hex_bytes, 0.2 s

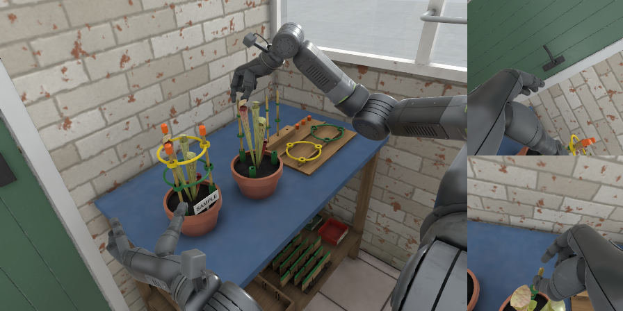R -23 380 836, -37 90 -21, -53 -2 85, 11, tips 15 28 124, 15 65 125, 6 44 70, -10 41 61, -22 39 56. L -180 375 381, -18 -8 98, 98 -10 17, 96, tips 15 12 123, 21 -106 124, 4 -106 125, -13 -107 122, -28 -104 102. Base. Camera 679, -5 56 82, 100 9 0

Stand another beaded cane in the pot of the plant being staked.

800800800800800800EA48008008008008008008017F881C8017EE8318057F481D800800800800800800000800800800800800800800800800800800800800800800800800800
